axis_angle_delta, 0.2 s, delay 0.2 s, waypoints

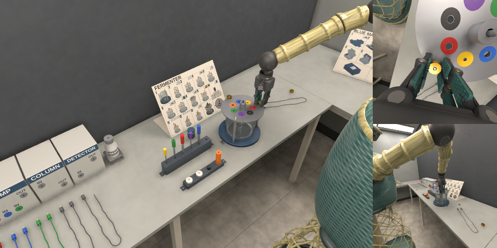R 675 -191 200, 0 0 -100, 99 15 0, 23. Base. Camera -34 775 1112, 60 -42 -68, -59 -80 -3

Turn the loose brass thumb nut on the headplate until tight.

position: 0.0 0.0 0.1; rotation: 0.01 -0.04 -1.00 1.3; gripper: 3.9
base: 0.0 0.0 0.0
